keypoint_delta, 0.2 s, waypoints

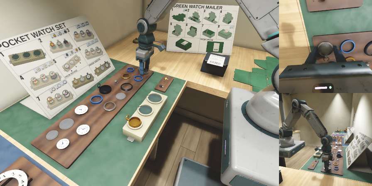R 34 441 726, -1 100 0, -48 0 -88, 49. Base. Camera 468, 1 64 77, 100 -2 0

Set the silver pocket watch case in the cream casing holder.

R500458492498501496503501505 B500500500
